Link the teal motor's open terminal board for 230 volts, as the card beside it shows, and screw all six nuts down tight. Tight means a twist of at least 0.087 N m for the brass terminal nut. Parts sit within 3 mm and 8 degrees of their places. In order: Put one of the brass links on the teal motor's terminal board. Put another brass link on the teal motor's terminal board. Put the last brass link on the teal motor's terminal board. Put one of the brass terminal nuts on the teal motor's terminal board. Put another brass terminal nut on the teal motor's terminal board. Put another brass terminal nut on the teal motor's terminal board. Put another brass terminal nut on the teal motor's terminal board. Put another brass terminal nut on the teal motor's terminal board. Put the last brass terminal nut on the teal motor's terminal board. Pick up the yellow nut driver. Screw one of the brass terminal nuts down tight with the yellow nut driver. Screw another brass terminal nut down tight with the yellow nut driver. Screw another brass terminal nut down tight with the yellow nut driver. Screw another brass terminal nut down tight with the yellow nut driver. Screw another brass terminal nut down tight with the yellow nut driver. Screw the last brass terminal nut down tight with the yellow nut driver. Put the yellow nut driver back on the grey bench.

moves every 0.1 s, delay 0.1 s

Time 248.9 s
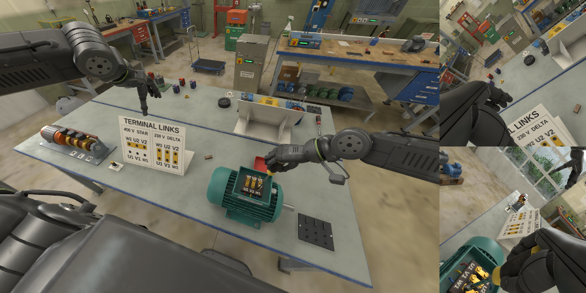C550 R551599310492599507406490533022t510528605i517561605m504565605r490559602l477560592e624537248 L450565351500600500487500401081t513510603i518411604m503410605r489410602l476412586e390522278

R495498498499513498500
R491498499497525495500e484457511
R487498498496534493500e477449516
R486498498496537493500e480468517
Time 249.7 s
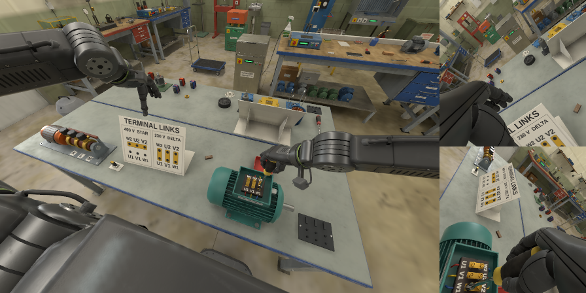C550 R546599310505600502435502576022t508528604i518560605m504566605r490559602l477560592e618525255 L450565351500600500487500401081t513510603i518411604m503410605r489410602l476412586e390522278

hold
Rt514527488i499486496
hold
R500498499500508500500t515528488
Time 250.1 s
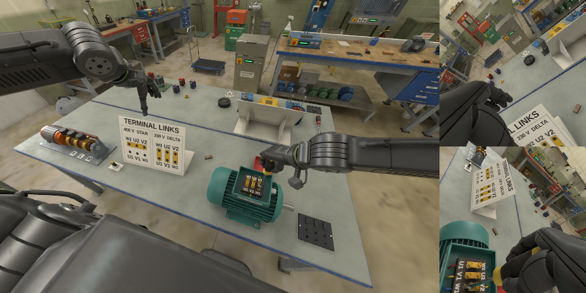C550 R545599311506600502440501580022t508528604i518559605m504565604r490559602l477560592e617525256 L450565351500600500487500401081t513510603i518411604m503410605r489410602l476412586e389522278

R500498499500517500500
R500498499500518500500
R500498499501513500500
R500498498
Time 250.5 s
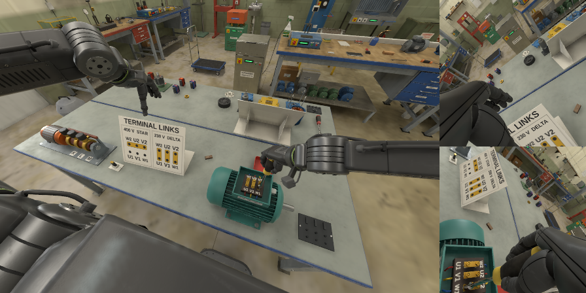C550 R545599311506600501451502587022t509528605i518559605m504565604r490559602l477560592e616527257 L450565351500600500487500401081t513510603i518411604m503410605r489410602l476412586e390522278

hold
R500498498500501500500t514528487
hold
hold
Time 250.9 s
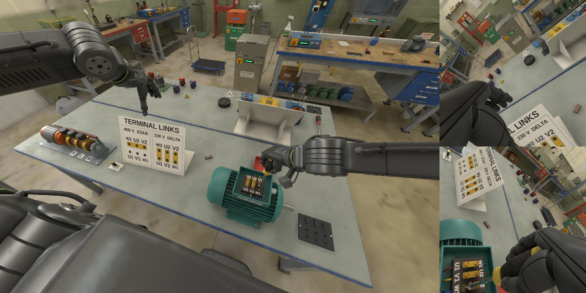C550 R545599311506600501455501589012t515535603i518555604m504563604r489559602l477560592e616527257 L450565351500600500487500401081t513510603i518411604m503410605r489410602l476412586e390522278

R501500498500500500500t497513493m500497500r500495499l500498500
R501500498500497500500i500492498m500499501l500497500
R502501498500488500500t492487507i501501502m500501503r500495500l500495500
R502500498500480500500t494487507m500500503r500496500l500495500
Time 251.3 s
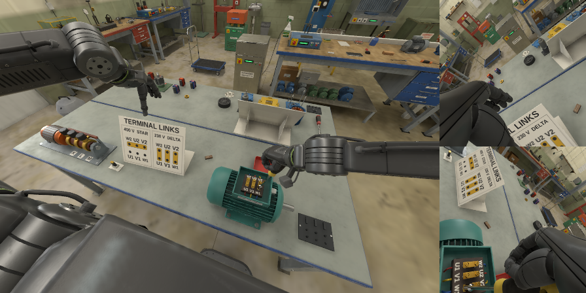C550 R545599311506600501454501589000t518548598i517553604m503556603r489555602l477558592e616527257 L450565351500600500487500401081t513510603i518411604m503410605r489410602l476412586e390522278

R503500498500476500500t495490506i500498501m500498502r500496500l500495500e500490494
R503499499500478500500i500496501m500496501r500495500l500495500
R502499499500485500500t499501500i500495500m500495500r500495500l500495500
R501497499i500494500m500494500r500495500l500495500
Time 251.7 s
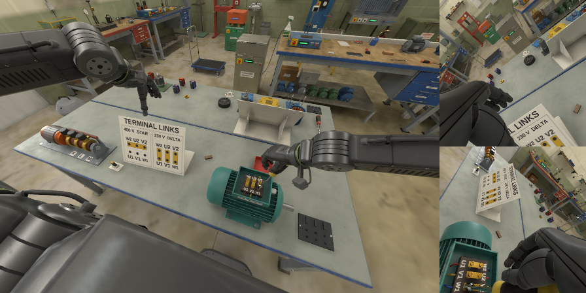C550 R546599311506600503433502574004t513536605i518551606m503554606r489550602l477552592e617524255 L450565351500600500487500401081t513510603i518411604m503410605r489410602l476412586e389522278

R500491498i500493500m500494500r500495500l500495500
R501485499500496500500i500494500m500494500r500495500l500495500
R503487502500483500500i500494499m500494500l500496500e502499496
R505492505500469500500i500496499m500494500e509523499
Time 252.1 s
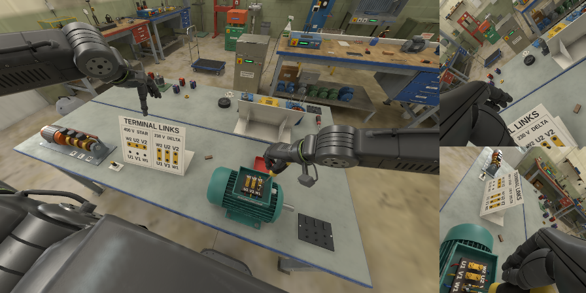C550 R546596311506600503428502569000t512536605i518545606m503547606r489544602l477546592e617522254 L450565351500600500487500401081t513510603i518411604m503410605r489410602l476412586e390522278

R507496508500456500500t501511496i499492497m500497498e512546505
R508497510500445501500t502517493i499490496m500497497
R509498512500438501500t503522490i498487495m500496497
R507497513500435502500t505528485i498483492m501494497e481531534
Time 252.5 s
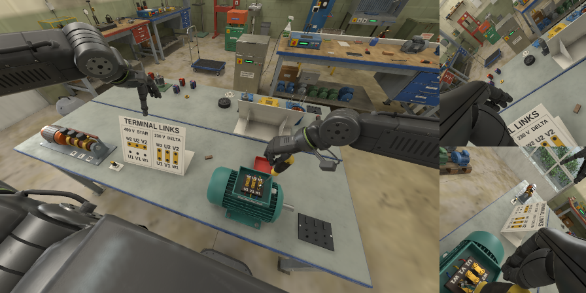C550 R548595314505600505403503524000t511539604i518543606m503544604r489542602l477544592e619533255 L450565352500600500487500401081t513510603i518411604m503410605r489410602l476412586e390522278

R504497511500444502500e476516534
R501497506500464502500t506525486e481505524
Rt505521489i499484493e489501513
Rm500493496
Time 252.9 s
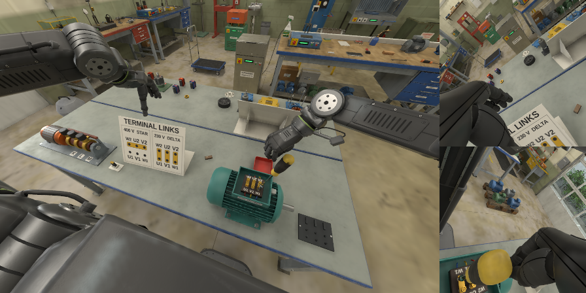C550 R550594318499600506406501467000t511542603i518542605m504545605r489542602l477544592e614541265 L450565351500600500487500401081t513510603i518411604m503410605r489410602l476412586e390522277

Rt505518490i498487494
Rt504514493i499490496m500495497
Rt503508496i498494497m500496498
Rt503510495i497494497
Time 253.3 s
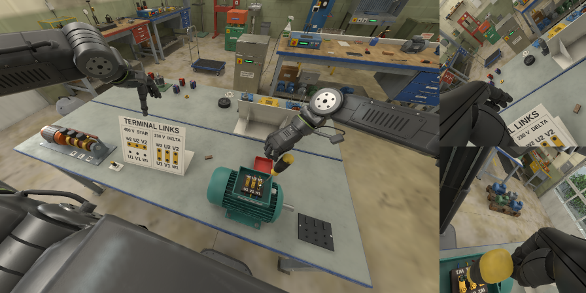C550 R550594318499600506406501465000t512543602i520539605m503545605r489542602l477544592e613541266 L450565351500600500487500401081t513510603i518411604m503410605r489410602l476412586e389522278

R501500500t503513494i497493497m500495498
Rt504516492i498491496m501494497
R501500499t504515493i498492497
Rt504513494i498493497m501495498
Rt506520489i499488494m500492496
